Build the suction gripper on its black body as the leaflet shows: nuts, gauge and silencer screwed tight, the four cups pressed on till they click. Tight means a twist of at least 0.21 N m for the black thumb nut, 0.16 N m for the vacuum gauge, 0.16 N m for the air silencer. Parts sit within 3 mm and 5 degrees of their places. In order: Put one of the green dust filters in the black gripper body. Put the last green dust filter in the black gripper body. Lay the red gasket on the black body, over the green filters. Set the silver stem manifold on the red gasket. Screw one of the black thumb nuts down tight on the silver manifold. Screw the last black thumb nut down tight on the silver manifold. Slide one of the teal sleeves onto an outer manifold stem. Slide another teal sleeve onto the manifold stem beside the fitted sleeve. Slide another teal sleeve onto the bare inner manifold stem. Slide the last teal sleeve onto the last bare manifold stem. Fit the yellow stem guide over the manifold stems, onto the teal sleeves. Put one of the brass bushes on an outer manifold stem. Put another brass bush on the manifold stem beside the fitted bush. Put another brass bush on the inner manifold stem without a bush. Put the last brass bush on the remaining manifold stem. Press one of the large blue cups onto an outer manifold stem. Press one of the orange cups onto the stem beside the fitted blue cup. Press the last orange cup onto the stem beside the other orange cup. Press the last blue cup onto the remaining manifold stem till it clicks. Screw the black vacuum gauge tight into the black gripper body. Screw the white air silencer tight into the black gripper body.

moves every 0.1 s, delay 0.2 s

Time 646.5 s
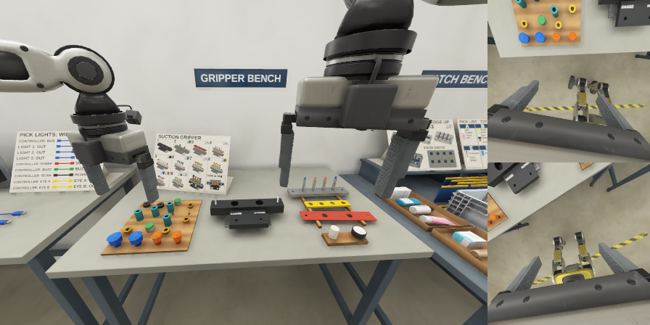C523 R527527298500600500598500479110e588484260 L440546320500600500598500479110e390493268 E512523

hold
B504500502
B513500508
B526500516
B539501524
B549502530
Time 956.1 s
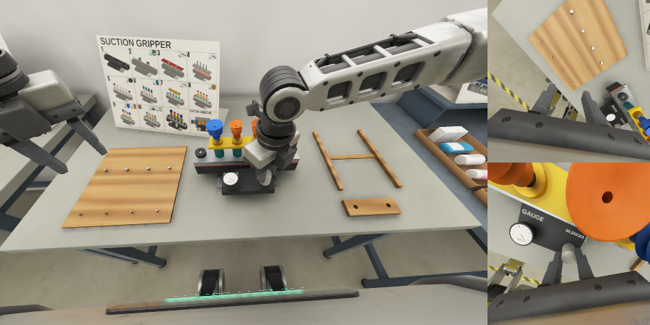C552 R512585309500600502588499547026e582512307 L427556298500600500573500568051e372513253 E497552

R500500500500556502500
R500500500500555502500
R500500500500551502500e500497499
R500500500500545502500
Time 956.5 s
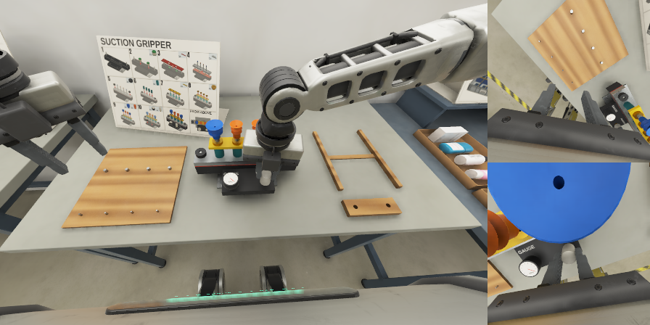C552 R513585309500600502594500467026e582511307 L427556298500600500573500568051e372513253 E497552

R500500500500529501500
hold
R500500500501502501500
hold
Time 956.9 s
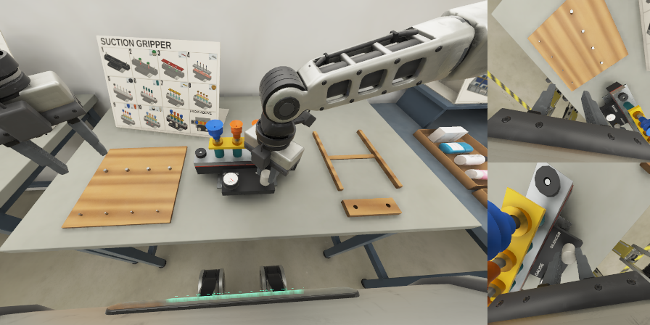C552 R512585309500600501571501430026e581510307 L427556298500600500573500568051e372513252 E497552

hold
R500500500500500501510
hold
hold
R500500500501500500500
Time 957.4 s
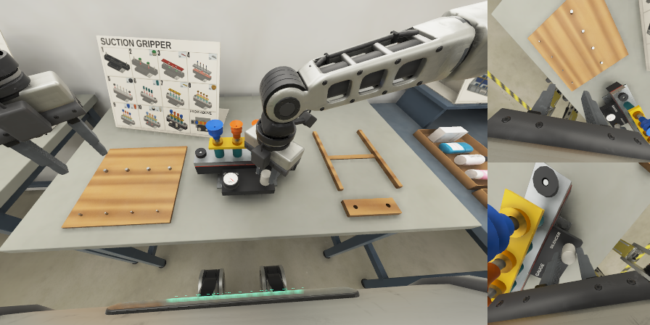C552 R513585309500600501571501429036e582510307 L427556298500600500573500568051e372513252 E497552

R500500500501499500500
R500500500500485500500
R500500500500468499500
R500500500500455499500e499501500
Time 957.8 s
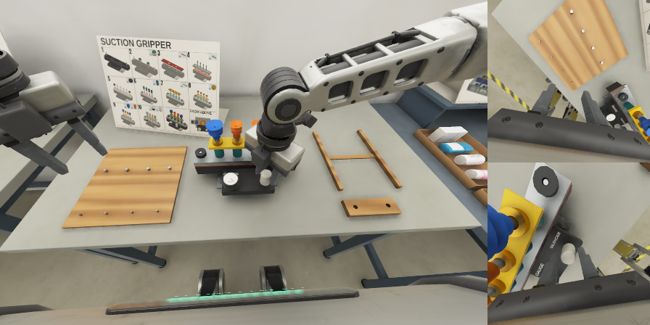C552 R513585309500600502573502432036e582510307 L427556298500600500573500568051e372513252 E497552

R499500500500448499500
R500500500500445499500
R500500500500444499500e502501500
R500500500500444499500
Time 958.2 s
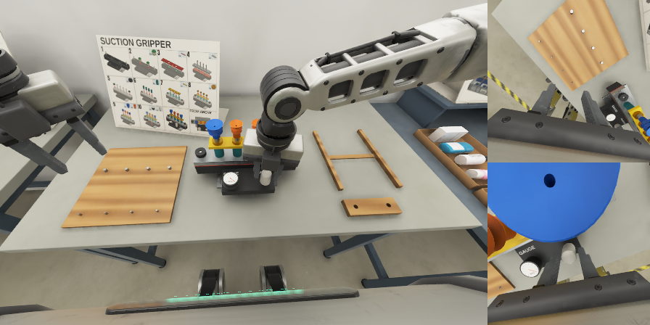C552 R512585309500600502600500504036e582511307 L427556298500600500573500568051e372513253 E497552

R500500500500444499500
R500500500500444499500
R500500501501445499500e500499500
R500500500501445499500
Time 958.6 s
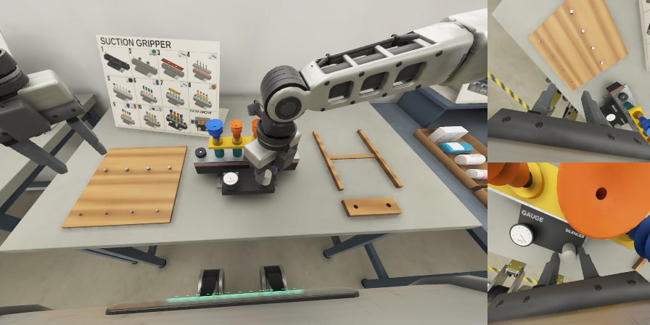C552 R512585309500600502564499577036e583513307 L427556298500600500573500568051e372513252 E497552

R500500500500444498500
R500500500500444498500
R500500500500444499500e500501500
R500500500500444499500
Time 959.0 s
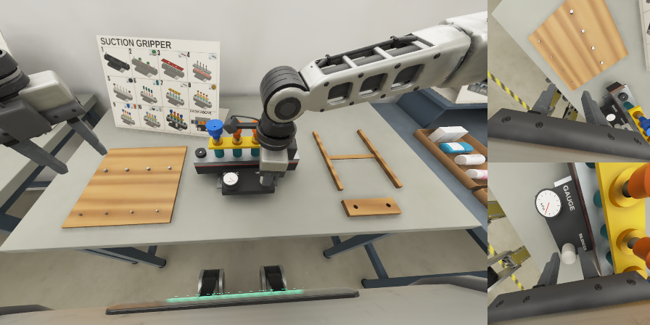C552 R512585309500600502486498599036e583513307 L427556298500600500573500568051e372513252 E497552

R500500500500444499500
R500500500500445499500e501501500
R500500500500445499500
R500500500501444499500
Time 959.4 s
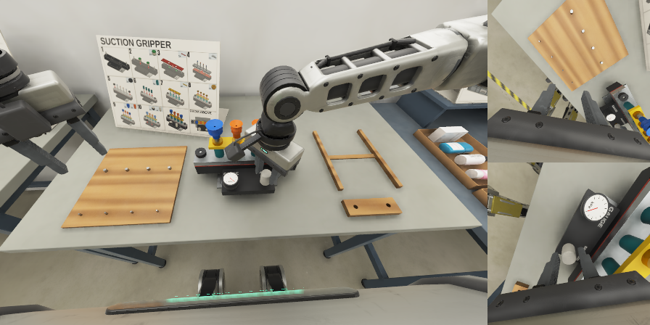C552 R512585309500600502417499556036e583514307 L427556298500600500573500568051e372513252 E497552

R500500500501444499500e501501500
R500500500500444499500
R500500500500444499500
R500500500500449499500e500501500
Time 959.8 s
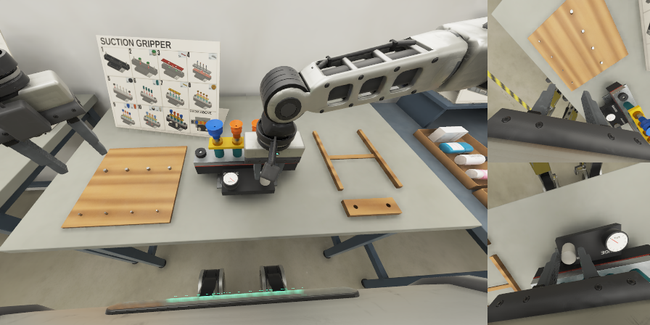C552 R512585309500600502403500476036e583515307 L427556298500600500573500568051e372513253 E497552

R500500500500455499500
R500500500500470499500
R500500500500488500500
hold
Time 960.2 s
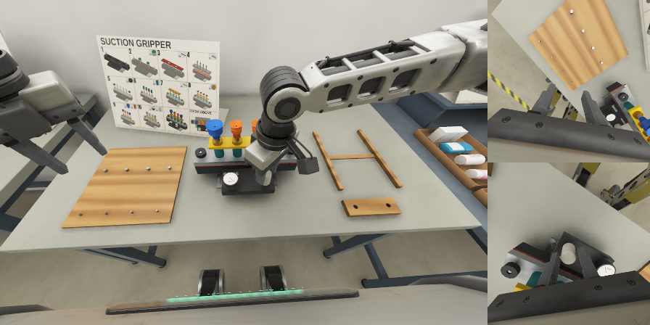C552 R512585309500600502436502423036e583516307 L427556298500600500573500568051e372513253 E497552

R500500500500500500481
hold
hold
hold
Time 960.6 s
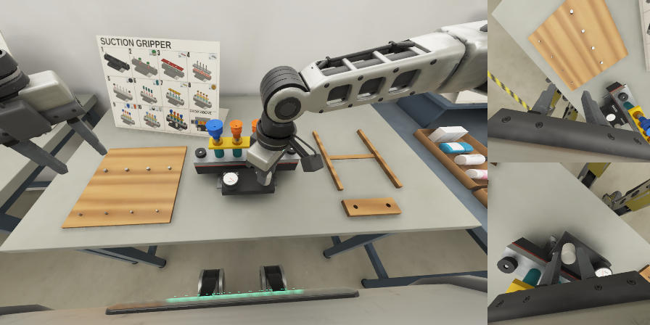C552 R512585309500600502438501422026e583516307 L427556298500600500573500568051e372513252 E497552

R500500500500502500500
R500500500500515500500
R500500500500532501500e498498500
R500500500500545501500
R500501500500552501500
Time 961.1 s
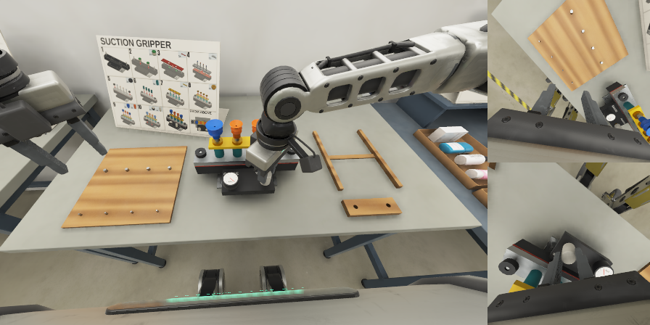C552 R512585309500600502426501432026e583515307 L427556298500600500573500568051e372513252 E497552

R500501500500555502500e500497499
R500501500500556502500
R500500500500556502500
R500500500500556502500
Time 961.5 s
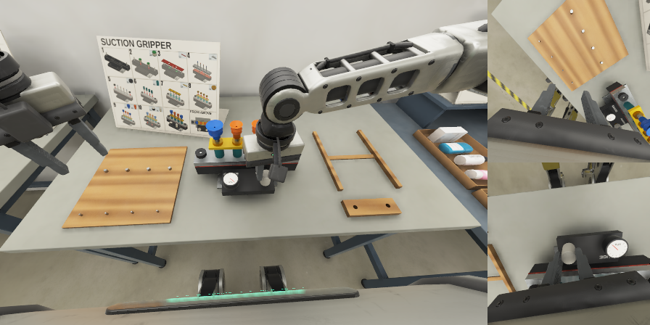C552 R512585309500600502400500503026e583514307 L427556298500600500573500568051e372513252 E497552

R500500500500556502500e500497499
R500500500500556502500
R500500500500556502500
R500500500501556502500
